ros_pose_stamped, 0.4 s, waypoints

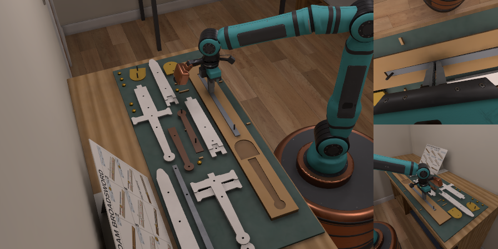R 575 -135 47, 0 3 -100, -19 98 3, 4. Base. Camera 812 1183 1167, -7 -71 -70, -99 15 -5
pose: {position: {x: 0.5751, y: -0.1352, z: 0.0465}, orientation: {x: -0.095, y: 0.995, z: 0.014, w: 0.003}}
gripper: {position: 0.0044}
base: {forward: 0.0000, left: 0.0000, turn_left: 0.000}

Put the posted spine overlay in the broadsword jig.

pose: {position: {x: 0.5762, y: -0.1403, z: 0.0437}, orientation: {x: -0.096, y: 0.995, z: 0.004, w: 0.004}}
gripper: {position: 0.0004}
base: {forward: 0.0005, left: -0.0002, turn_left: 0.000}
